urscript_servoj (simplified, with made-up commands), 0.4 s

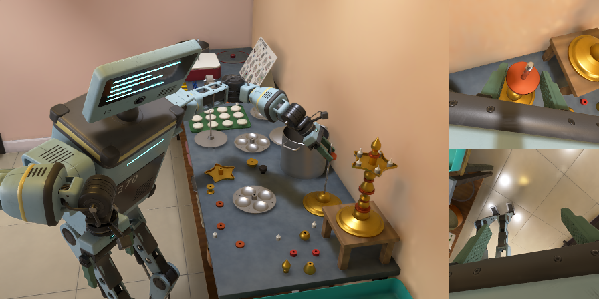R joints 16 122 20 118 124 -85 35, 373 -374 383, 0 0 -100, 0 -100 0, 110. L joints 91 84 -71 100 -123 50 42, 569 562 253, 71 19 -68, 25 -97 -2, 51. Torso joints 436. Base. Camera 988 -841 1169, -45 71 -54, 84 54 0
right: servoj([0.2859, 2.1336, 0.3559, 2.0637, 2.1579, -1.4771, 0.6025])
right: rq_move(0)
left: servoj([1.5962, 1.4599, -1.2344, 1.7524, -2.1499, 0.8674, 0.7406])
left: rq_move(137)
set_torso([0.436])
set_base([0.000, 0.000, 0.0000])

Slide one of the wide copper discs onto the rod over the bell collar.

left: servoj([1.4322, 1.4130, -1.2938, 1.6962, -2.3424, 0.6881, 0.9117])
left: rq_move(159)
set_base([0.000, 0.000, -0.0004])
